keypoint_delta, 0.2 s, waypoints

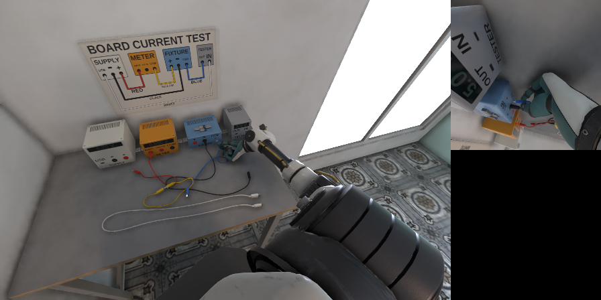R -25 647 596, -93 3 37, 0 100 -7, 0, tips 11 38 125, 17 55 126, 7 45 63, -10 43 56, -22 42 52. Base. Head -40 49. Camera 685, 0 75 66, 100 0 0

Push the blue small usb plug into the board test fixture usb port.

R500503500500497499499497499t505517494i502484493m500500500r500501499l500500500 B500500500
